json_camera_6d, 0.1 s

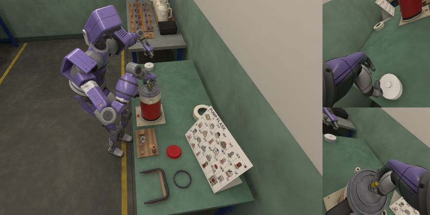R -79 -141 1221, 0 66 75, 79 -46 41, 10, tips 14 34 125, 24 58 126, 6 59 125, -10 42 56. L -120 -484 1765, 1 66 75, -80 -45 40, 20, tips 16 -23 106, 17 -71 108, 6 -44 74, -10 -40 66. Base. Camera 1122, 0 -67 -75
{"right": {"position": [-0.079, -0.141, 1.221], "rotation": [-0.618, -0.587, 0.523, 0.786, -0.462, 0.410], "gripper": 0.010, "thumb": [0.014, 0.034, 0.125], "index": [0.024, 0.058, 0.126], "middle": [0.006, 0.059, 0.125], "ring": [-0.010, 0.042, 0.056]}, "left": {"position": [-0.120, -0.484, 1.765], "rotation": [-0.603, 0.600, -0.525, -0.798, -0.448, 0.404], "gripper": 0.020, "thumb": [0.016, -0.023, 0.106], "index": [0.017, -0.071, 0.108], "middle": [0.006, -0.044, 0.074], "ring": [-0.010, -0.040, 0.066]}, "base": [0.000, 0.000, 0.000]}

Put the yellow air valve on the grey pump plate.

{"right": {"position": [-0.079, -0.141, 1.221], "rotation": [-0.617, -0.588, 0.523, 0.787, -0.463, 0.408], "gripper": 0.000, "thumb": [0.017, 0.046, 0.121], "index": [0.023, 0.051, 0.123], "middle": [0.006, 0.055, 0.124], "ring": [-0.010, 0.043, 0.056]}, "left": {"position": [-0.120, -0.484, 1.765], "rotation": [-0.605, 0.601, -0.523, -0.797, -0.449, 0.404], "gripper": 0.020, "thumb": [0.016, -0.023, 0.106], "index": [0.017, -0.071, 0.108], "middle": [0.006, -0.044, 0.073], "ring": [-0.010, -0.040, 0.066]}, "base": [0.000, 0.000, 0.000]}
